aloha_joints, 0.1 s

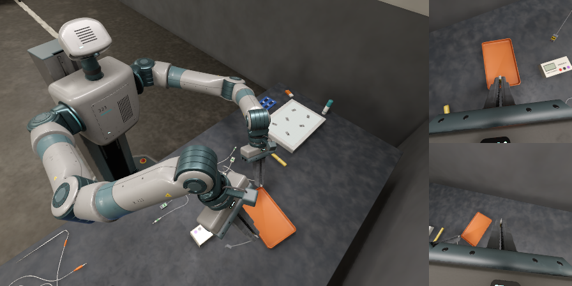R joints 104 20 -60 55 71 -93 -144, 854 -180 322, 53 18 -83, -1 -98 -22, 5. L joints 89 25 -69 79 -104 86 25, 788 96 119, 37 -24 -90, -46 -89 5, 7. Torso joints 569. Camera 851 -417 889, -31 57 -76, 83 55 8
[1.558, 0.435, -1.200, 1.380, -1.809, 1.495, 0.443, 0.05, 1.815, 0.350, -1.055, 0.959, 1.247, -1.614, -2.508, 0.04, 0.569]

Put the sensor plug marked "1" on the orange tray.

[1.505, 0.398, -1.239, 1.315, -1.873, 1.426, 0.409, 0.00, 1.817, 0.347, -1.058, 0.954, 1.242, -1.612, -2.512, 0.00, 0.569]
